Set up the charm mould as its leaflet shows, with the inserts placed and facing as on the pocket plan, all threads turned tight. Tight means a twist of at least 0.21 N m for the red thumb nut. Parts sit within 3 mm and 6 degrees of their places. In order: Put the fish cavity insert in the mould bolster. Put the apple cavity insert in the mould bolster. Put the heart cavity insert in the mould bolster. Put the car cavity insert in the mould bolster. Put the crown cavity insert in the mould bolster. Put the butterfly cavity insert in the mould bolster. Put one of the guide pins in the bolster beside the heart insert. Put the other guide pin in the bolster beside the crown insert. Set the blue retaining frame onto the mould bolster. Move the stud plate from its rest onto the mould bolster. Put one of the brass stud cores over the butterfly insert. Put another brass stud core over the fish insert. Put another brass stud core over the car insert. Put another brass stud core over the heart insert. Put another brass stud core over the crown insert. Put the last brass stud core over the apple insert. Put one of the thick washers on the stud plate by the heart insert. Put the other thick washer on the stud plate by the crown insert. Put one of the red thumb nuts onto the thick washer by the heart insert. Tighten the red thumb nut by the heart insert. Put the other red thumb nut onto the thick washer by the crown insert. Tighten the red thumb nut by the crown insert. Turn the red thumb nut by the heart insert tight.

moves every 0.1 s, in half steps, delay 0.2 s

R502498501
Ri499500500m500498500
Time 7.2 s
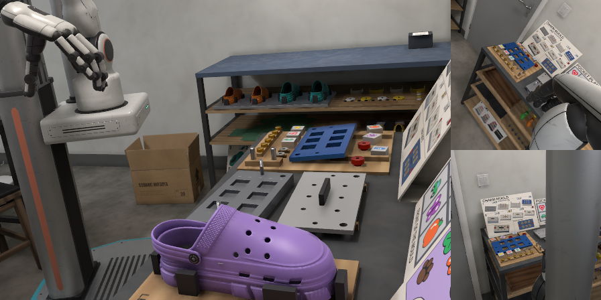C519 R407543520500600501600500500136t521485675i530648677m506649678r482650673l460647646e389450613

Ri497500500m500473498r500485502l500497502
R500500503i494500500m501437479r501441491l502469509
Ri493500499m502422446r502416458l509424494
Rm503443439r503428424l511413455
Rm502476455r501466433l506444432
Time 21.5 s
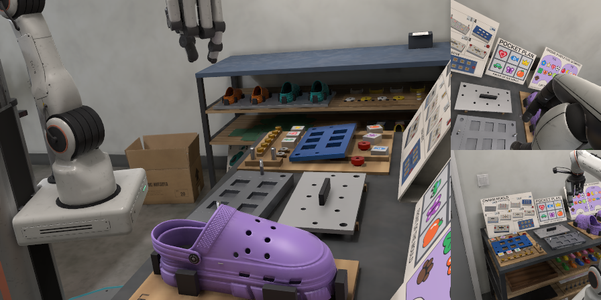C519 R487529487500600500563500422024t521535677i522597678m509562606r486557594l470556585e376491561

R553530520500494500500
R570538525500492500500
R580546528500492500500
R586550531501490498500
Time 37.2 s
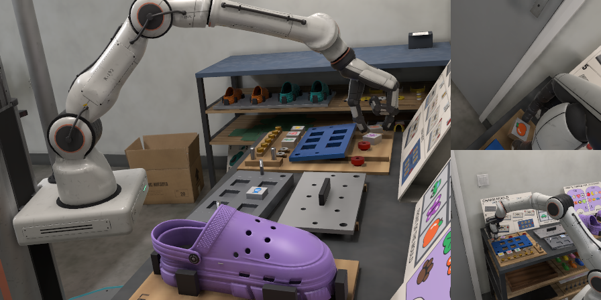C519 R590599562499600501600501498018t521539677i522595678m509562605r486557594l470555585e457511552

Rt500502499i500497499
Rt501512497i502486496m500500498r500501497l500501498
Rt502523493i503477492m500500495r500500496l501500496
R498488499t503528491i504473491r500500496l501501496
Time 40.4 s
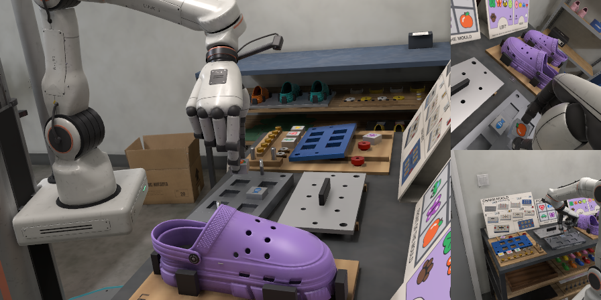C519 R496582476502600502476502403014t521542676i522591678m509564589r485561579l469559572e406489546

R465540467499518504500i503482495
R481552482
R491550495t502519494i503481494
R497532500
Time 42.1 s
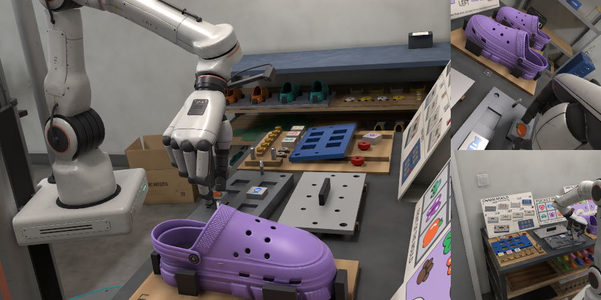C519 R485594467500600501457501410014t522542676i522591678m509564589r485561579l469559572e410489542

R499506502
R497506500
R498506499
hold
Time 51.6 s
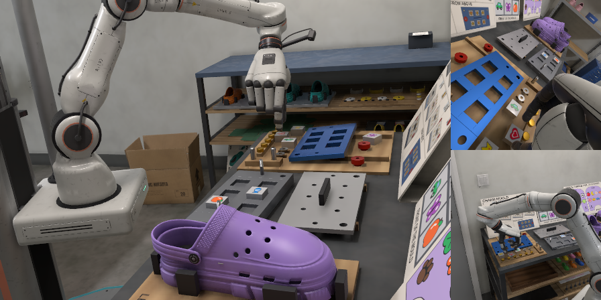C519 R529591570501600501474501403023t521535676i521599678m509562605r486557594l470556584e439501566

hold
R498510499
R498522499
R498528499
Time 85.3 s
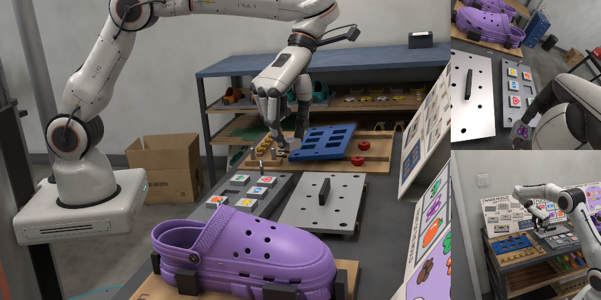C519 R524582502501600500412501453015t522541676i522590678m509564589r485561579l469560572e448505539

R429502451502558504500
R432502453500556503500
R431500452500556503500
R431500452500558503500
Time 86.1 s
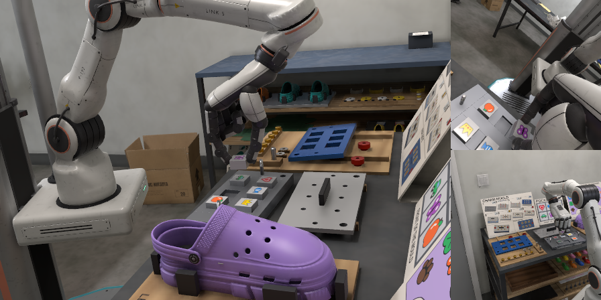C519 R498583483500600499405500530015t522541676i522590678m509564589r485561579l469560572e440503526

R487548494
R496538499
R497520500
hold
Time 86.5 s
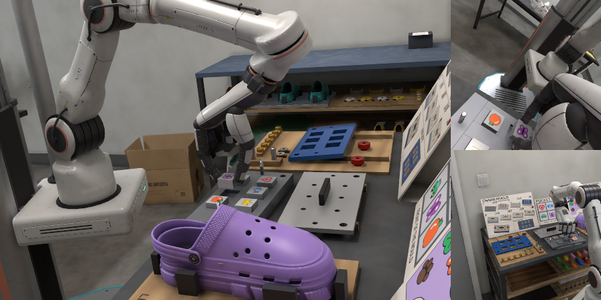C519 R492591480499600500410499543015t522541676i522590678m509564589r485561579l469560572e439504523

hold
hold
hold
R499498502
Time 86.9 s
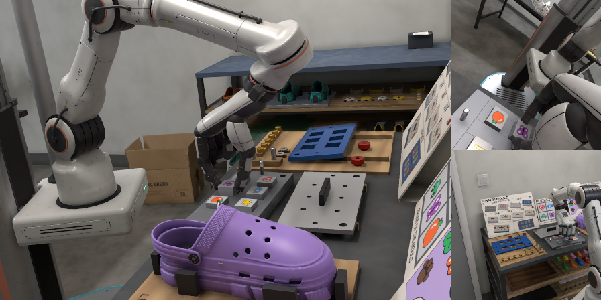C519 R492594480499600500410499543015t522541676i522590678m509564589r485561579l469560572e440504523

hold
R497498503
hold
R499498502
hold
R499500502500502500500
R499502502
R497506500
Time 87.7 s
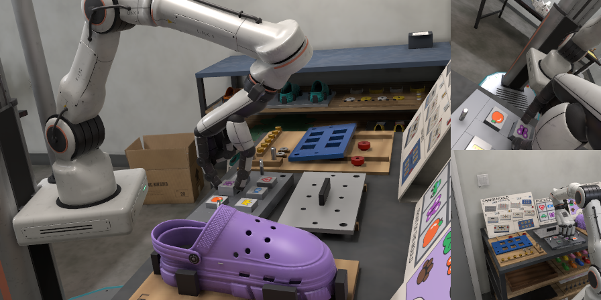C519 R492594480499600500410499543015t522541676i522590678m509564589r485561579l469560572e440504523

R497508500
R497506500
hold
hold
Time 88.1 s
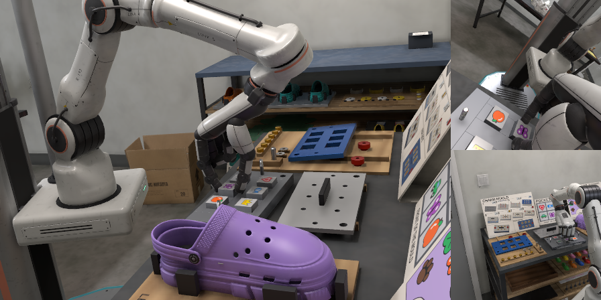C519 R492596480499600500410499543015t522541676i522590678m509564589r485561579l469560572e440504522

Rt501517495i502484495
Rt500506499i500495499
Rt500499500i500501500
Rt500499500i500501500
Rt500498500i500502500
Rt500498500i500502500
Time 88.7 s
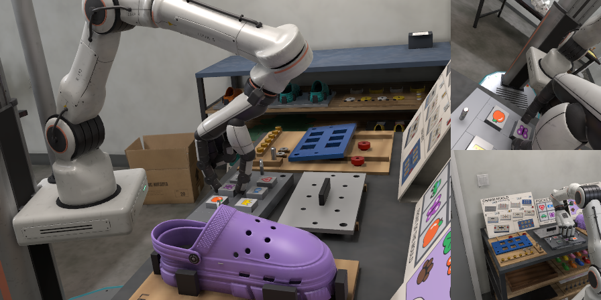C519 R492596480499600500410499543017t522539676i522591678m509564589r485561579l469560572e440504522

Rt500496500i500505500m500499502r500499502l500499502
Ri500506500m500500503
Rt500498500i500506500m500497511r500497508l501497507
Ri499505500m500498512r500498505l502496506
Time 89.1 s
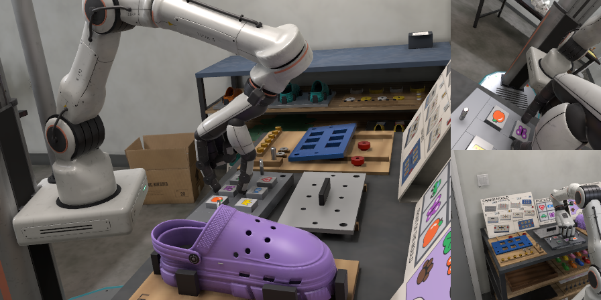C519 R492596480499600500410499543023t522535676i522596678m509563590r486560581l468559574e440504522

R500496500i499501500m500498511r501496506l501498507
R500482500m500500503r500499507l501499505
R500462503i500498500m499501503l500501504
R504442511500498500500i500498500r500501505l501500503
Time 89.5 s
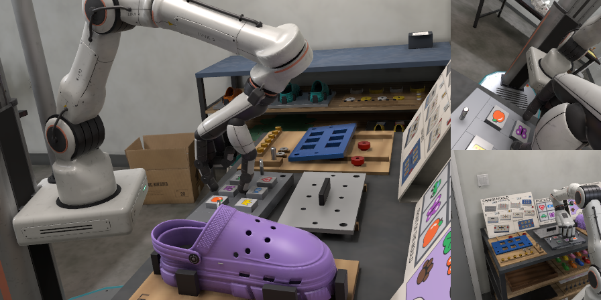C519 R492595480499600500410499543024t521535676i521600678m509561603r486557588l469555580e440504522

R511436522500492500500
R518454532499472502500m500500502r500500501
R523480542499454502500
R529496554499444502500
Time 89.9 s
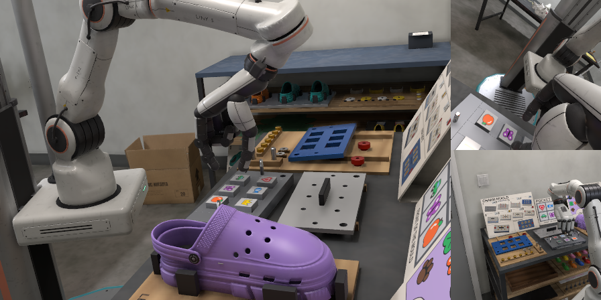C519 R494583483500600500408500539024t521535676i522599678m509562604r486557594l470555584e439502525

R534500560500442500500
R534498563500442500500
R535498562500442500500
R535498562500442500500
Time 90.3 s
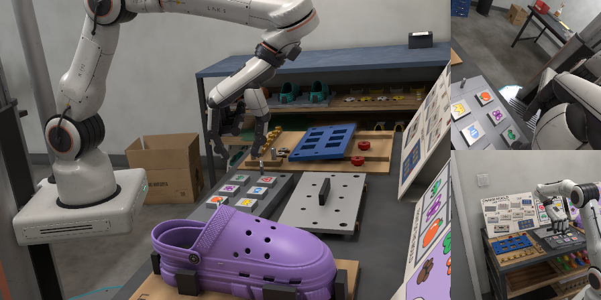C519 R502583496499600500400499492024t522535676i522599678m509561605r486557594l470555584e439500535

R535498562500442500500
R534498560501444498500
R534496560501444498500
R534496560500444497500
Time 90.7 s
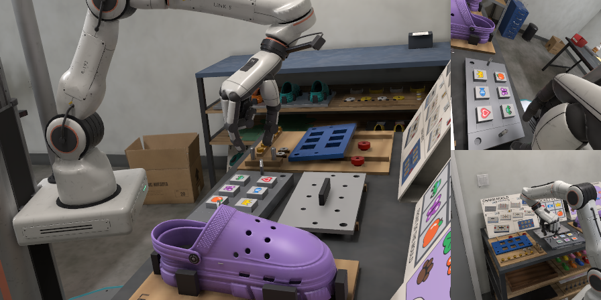C519 R509583507499600500411499455024t522535676i522599678m509561605r486557594l470555584e437498542

R532498559500446497500
R528498551500450497500
R523502539501458498500
R512514523503476497500
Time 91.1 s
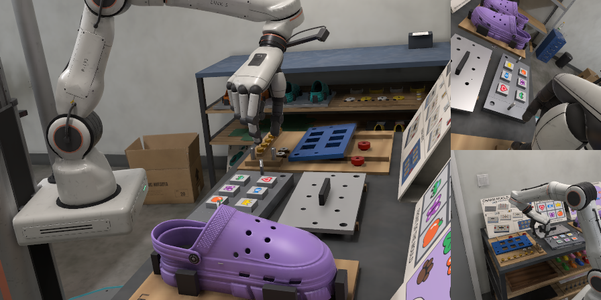C519 R518583521499600499441499419024t522535676i522599678m509561605r486557594l470555584e433496550

R506526512
R500520503
hold
R497498500
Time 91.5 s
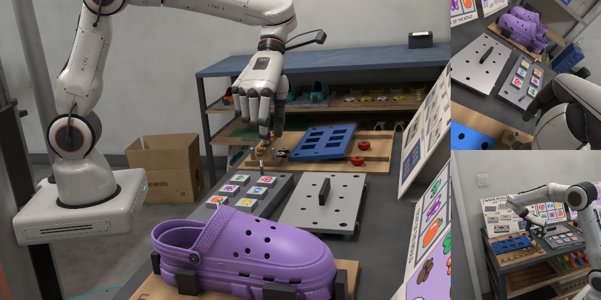C519 R520587525500600500450500413024t522535676i522599678m509561605r486557594l470555584e432496551

hold
R498500499t500502500i500497500
R497508497t500507500i500492500
R497516497t500501500i500497500
R498520499t500511498i501488497m500501497r500500498l500500498
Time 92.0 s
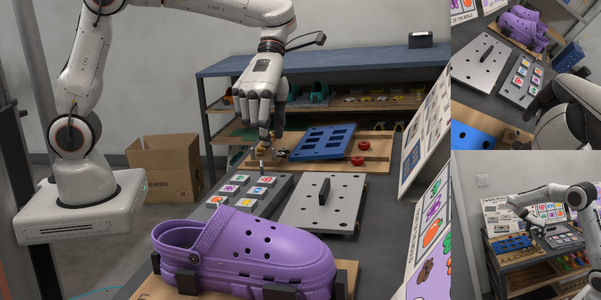C519 R520587525500600500450500414023t522535676i522598678m509561605r486557594l470555584e432495551

R498520499t500502500i500496500m500501500r500500501l500500501
R497520500r500500501l500500501
R497518500t499500501i499500501m500500502r500500501
Rt500502501
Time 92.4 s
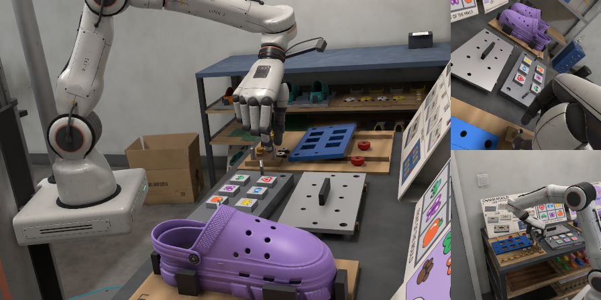C519 R520591525500600500450500414010t522544675i522588677m509562604r486557593l470555584e433496551

R498502499t501507499i501491498m500500499r500500498l501500498
Rt502518495i503480494m500500495r500500496l501500496
Rt500504499i500497499m499500500r500500499l500500499
Rt499495501i499508502m500500502r500500502l500500501
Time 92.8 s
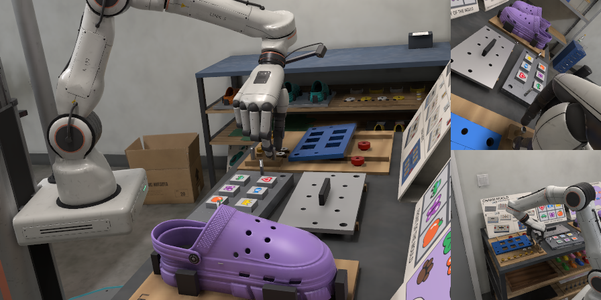C519 R520594525500600500450500414008t521545677i522587678m509562605r486557594l470555585e434496551

Rt499493502i498510503m500500503
R498498499
Rt500498501i500502501
hold
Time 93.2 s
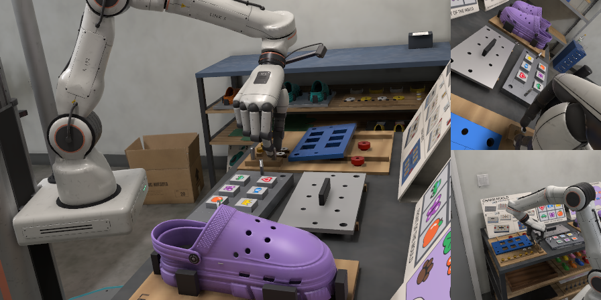C519 R520594525500600500450500414007t521546676i522587678m509562605r486557594l470555584e434496551

R498498499t500501500
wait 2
Rt500506500i500493500
hold
Rt500506500i500493500
Rt500503499i501495499
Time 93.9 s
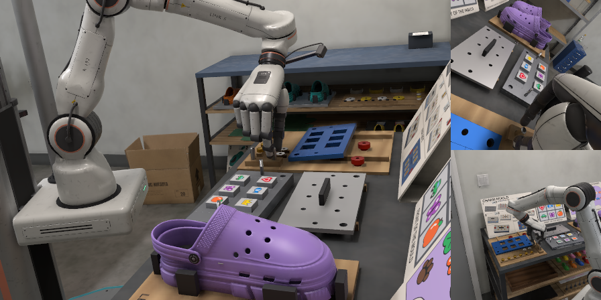C519 R520594525500600500450500414005t521547677i522585679m509562605r486557594l470555584e434496551

Rt501509497i502489496m500500497r500501497l501500498
Rt501512496i502487495m500499495r500500496l501501496
R498490499t501511497i502490497r500500496
R498476499t501514496i502486496m500500495r500500496l501501496
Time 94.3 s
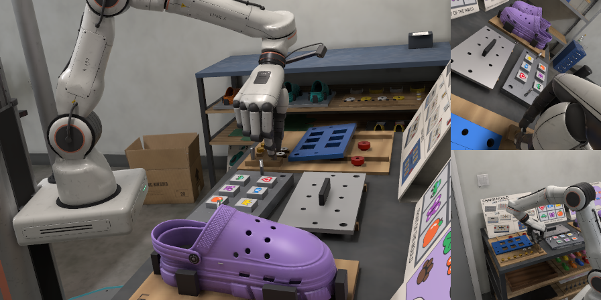C519 R520594525500600500450500414000t522551676i523580678m509562604r486557592l470556583e434496551

R499462492500498500500t502516495i503484495m500500495r500500496l501501497
R499452482500496500500t501514496i502485495r500500496l501501497
R501458460500488500500t501511497i502489496m500500496r500501496l500501497
R503478433500476500500t501508498i501492497m500500496r500501496l500500497
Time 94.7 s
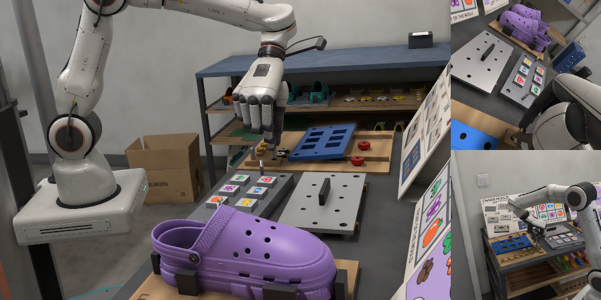C519 R520587523500600500451500413000t521552676i523579678m509562597r486557587l470557578e432495550

R505494417500470500500t501506498i501494498m500500496r499501496l500501497
R506498410500470500500t501505499i500496499m500501497r499501497l500501498
R505500417498472499500t501504499m500501499r499502499l500501500
R502504430498476499500m500501501r500501501l500500501
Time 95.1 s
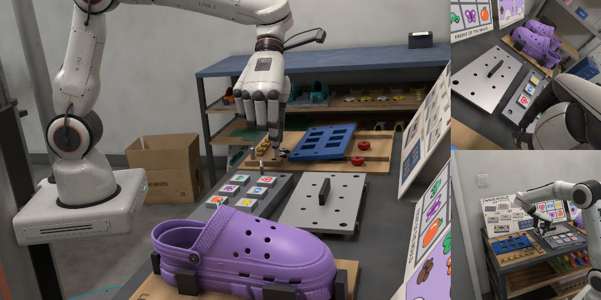C519 R521584509499600501467501406000t521551676i523580678m509562593r486558583l470558575e428494548

R502512453497482497500t501503499i501496499m500500503r500501503l501499502
R500522477i501497499m500499504r500500503l501498503
R498522493t500502500i500497499m500499505r500499504l501498503
R497512500i500498499m500499504r500499504l500499503
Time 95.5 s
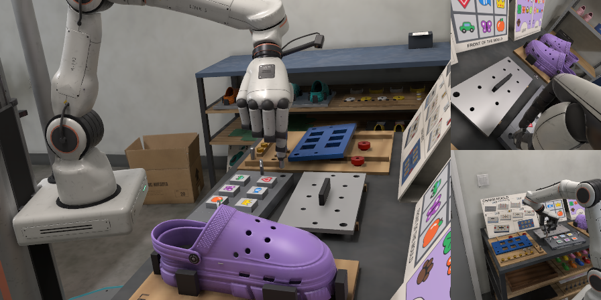C519 R522587496499600502482501402000t522551677i523580679m509563594r486559584l470558576e425493545

Rt500503499i500497499m500500503
hold
R500498500t500502499m500500501l501500501
R500500500503500500500t501503499m500500501r500500501l501500501
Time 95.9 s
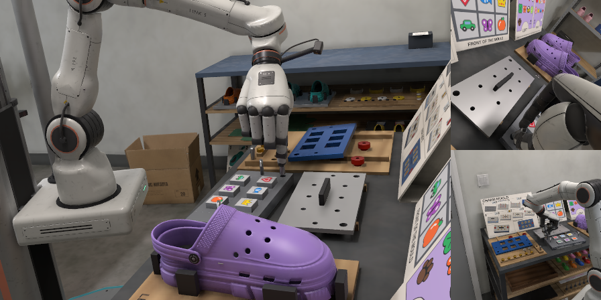C519 R521589495500600501482501402000t522551677i523581679m509562599r486558588l469556579e425493544

R498500499506500499500t501507498i501493498m500500499r500500499l501500500
R500502497506500499500t501508498i501492498m500500496r500501496l500501497
R498506499t501508498l501501497
R498510499i501492497m500500496r500501496l501501497
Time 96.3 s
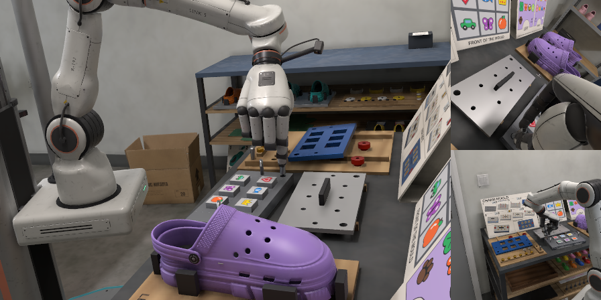C519 R522589495500600503482503402000t522551676i523580678m509562598r486558587l470557579e425493544

R497510500t500506498i501493497m500500496r500501496l501501497
R497508500t500505499i501495498m500501496l500501497
Rm500501498l500501499
R497504500t501510498i501491498
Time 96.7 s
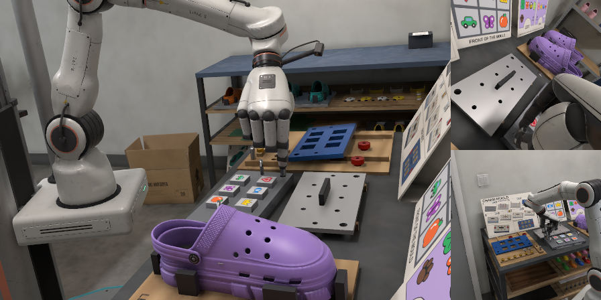C519 R522591495500600504482504402000t522551676i523579678m509562594r486559583l470558575e426493544

Rt502512496i502489496m500501499r499501499l500500499
Rt502510497i502489497m500501498r499501498
R499498502t501506498i501492497m500501497l500501498
R500488500t501505499i501494498m500500499l500500499
